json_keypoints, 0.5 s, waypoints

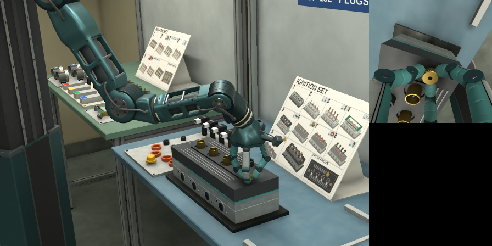R 555 79 123, -1 0 -100, -77 -64 1, 20, tips 0 -19 151, 15 9 151, -16 9 152. Base. Camera 910 -1139 715, -38 87 -33, 92 38 -6
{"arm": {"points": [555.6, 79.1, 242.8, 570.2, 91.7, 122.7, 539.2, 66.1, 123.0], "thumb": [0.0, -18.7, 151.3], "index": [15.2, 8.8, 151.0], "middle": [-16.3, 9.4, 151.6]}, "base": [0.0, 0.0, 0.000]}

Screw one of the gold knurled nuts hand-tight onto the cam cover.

{"arm": {"points": [555.1, 80.1, 243.8, 567.0, 86.4, 123.9, 543.8, 74.0, 123.8], "thumb": [0.0, -10.9, 147.9], "index": [6.1, 3.2, 145.9], "middle": [-5.0, 2.5, 145.6]}, "base": [-0.2, 0.0, -0.001]}
